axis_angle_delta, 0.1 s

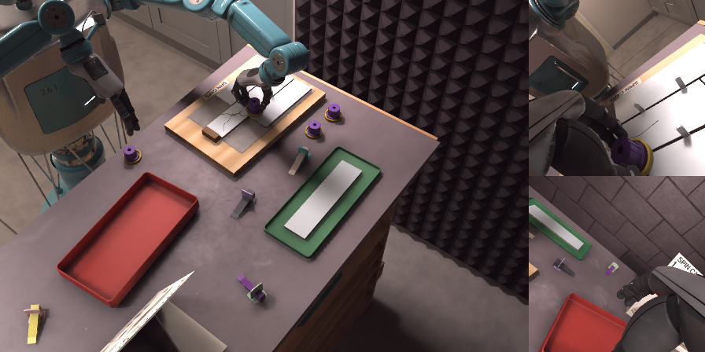R 509 -28 250, 0 0 -100, 100 0 0, 96, tips 15 -12 123, 21 106 124, 4 106 125. L 548 316 63, 0 -1 -100, 94 34 -1, 31, tips 15 -24 124, 24 -70 125, 6 -70 125. Base. Camera 1371 -375 1130, -47 40 -79, 69 73 -3

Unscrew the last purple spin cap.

right position: 0.0 0.0 0.0
left position: 0.0 0.1 0.1; rotation: 0.00 0.00 -1.00 14.3; thumb: 0.0 0.0 0.0; index: 0.0 0.0 0.0; middle: 0.0 0.0 0.0
base: 0.0 0.0 0.0
